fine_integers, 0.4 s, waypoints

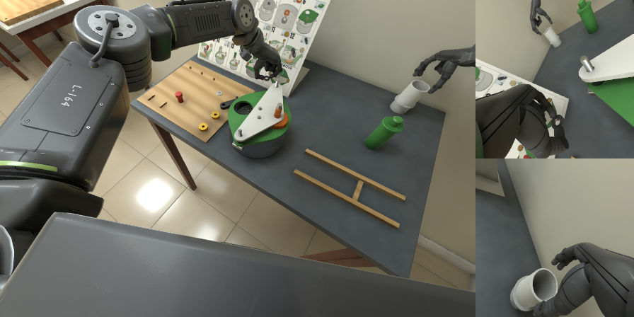R 688 -451 110, 0 0 -100, 98 20 0, 63, tips 13 2 104, 20 77 106, 5 77 105, -9 33 55, -18 33 50. L 657 11 80, 1 0 -100, -38 93 0, 9, tips 15 -23 91, 15 -53 92, 6 -37 54, -8 -36 48, -18 -35 44. Base. Head 10 60. Camera 121 10 486, 49 9 -87, 17 -98 0
68767,-45082,11049,19823,24343,26,6287,1268,153,10441,1990,7685,10551,513,7714,10544,-870,3337,5541,-1772,3296,5005,65748,1140,8046,-6033,30723,0,887,1489,-2338,9099,1470,-5261,9200,552,-3708,5412,-821,-3609,4800,-1825,-3494,4375,0,0,0,1759,10475

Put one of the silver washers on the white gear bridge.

68777,-45093,11034,19815,24330,10,6300,1255,152,10437,2064,7705,10549,515,7709,10549,-876,3332,5538,-1741,3301,5020,60219,-871,17301,-3494,31157,-1,0,1507,-3139,8797,1613,-4480,8878,552,-3811,5292,-824,-3632,4751,-1825,-3497,4267,8,-3,1,1761,10471
